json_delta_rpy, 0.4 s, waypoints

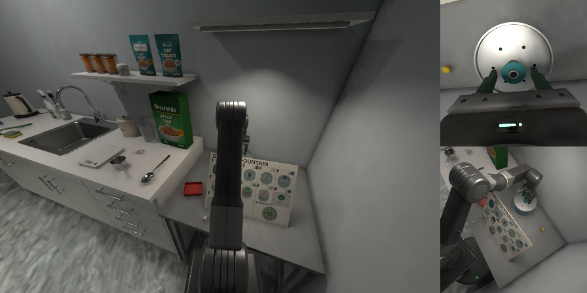R 712 -86 139, 0 0 -100, 28 96 0, 72. Base. Camera -78 4 720, 82 4 -57, 5 -100 0

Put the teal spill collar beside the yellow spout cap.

{"arm": {"position": {"x": -0.4, "y": -0.5, "z": -1.2}, "grip": 0.29}, "base": {"forward": 0.2, "left": -0.1, "turn_left": 0.0}}
